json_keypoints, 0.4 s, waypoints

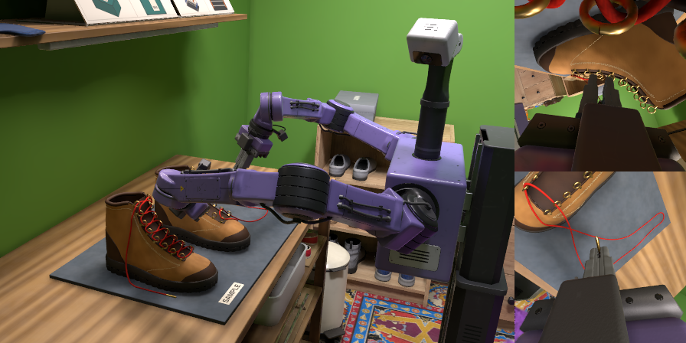R 547 -23 183, 41 4 -91, 82 -44 36, 3. L 581 171 134, 9 -81 -58, 86 -23 46, 12. Base. Camera 58 1267 671, 30 -89 -34, -94 -33 4
{"right": {"points": [497.3, -27.9, 291.8, 537.4, -18.3, 178.5, 556.5, -28.5, 186.7]}, "left": {"points": [569.8, 268.2, 202.8, 594.8, 167.0, 141.3, 567.4, 174.4, 126.3]}, "base": [0.0, 0.0, 0.000]}

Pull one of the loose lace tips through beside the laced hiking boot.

{"right": {"points": [505.2, 101.7, 243.6, 545.7, 75.8, 133.2, 562.8, 71.1, 142.5]}, "left": {"points": [569.8, 268.7, 202.8, 594.7, 167.5, 141.2, 567.3, 175.0, 126.2]}}
